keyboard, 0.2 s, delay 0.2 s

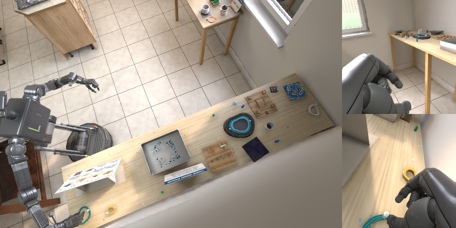R -780 1489 -233, 3 96 27, 98 -9 20, 13, tips 15 27 125, 15 66 125, 6 43 74, -10 40 66, -21 39 60. L -757 1412 738, 48 72 -50, -88 40 -25, 13, tips 15 -27 125, 15 -67 126, 7 -43 74, -10 -41 66, -21 -39 59. Base. Camera 1588, -7 94 33, 100 7 0

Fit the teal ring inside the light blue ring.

R> f3 L> x1
